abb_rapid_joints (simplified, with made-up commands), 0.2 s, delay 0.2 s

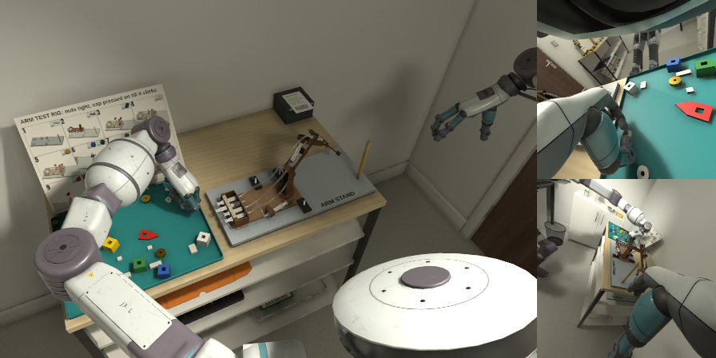R joints -22 127 52 65 149 -82 -83, 805 -449 222, 0 1 -100, 9 100 1, 119, tips 21 -14 152, 30 130 154, 6 130 155. L joints 121 52 -90 72 123 -99 -109, 752 384 19, 0 0 -100, 64 77 0, 4, tips 24 -39 134, 27 -72 136, 9 -54 84. Torso joints 291. Base. Camera -36 240 1015, 66 -9 -75, -10 -99 4
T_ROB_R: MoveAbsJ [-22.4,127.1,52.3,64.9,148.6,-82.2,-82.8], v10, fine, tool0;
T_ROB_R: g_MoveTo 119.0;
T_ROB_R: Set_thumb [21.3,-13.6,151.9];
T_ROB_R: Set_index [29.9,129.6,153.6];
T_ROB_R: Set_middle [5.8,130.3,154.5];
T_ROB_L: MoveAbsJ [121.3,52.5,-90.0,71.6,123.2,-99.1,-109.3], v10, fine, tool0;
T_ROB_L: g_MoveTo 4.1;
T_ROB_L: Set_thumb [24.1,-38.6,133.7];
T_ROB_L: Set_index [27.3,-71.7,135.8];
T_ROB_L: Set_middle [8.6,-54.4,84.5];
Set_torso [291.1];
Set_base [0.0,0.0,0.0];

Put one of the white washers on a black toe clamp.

T_ROB_R: Set_thumb [21.2,-13.5,151.9];
T_ROB_R: Set_index [30.0,129.5,153.6];
T_ROB_R: Set_middle [5.7,130.2,154.5];
T_ROB_L: MoveAbsJ [122.2,52.7,-89.1,71.8,123.4,-100.5,-108.3], v50, fine, tool0;
T_ROB_L: g_MoveTo 0.0;
T_ROB_L: Set_thumb [24.9,-48.7,129.6];
T_ROB_L: Set_index [28.3,-63.7,131.9];
T_ROB_L: Set_middle [8.6,-55.4,81.1];
Set_base [-0.1,0.1,0.0];
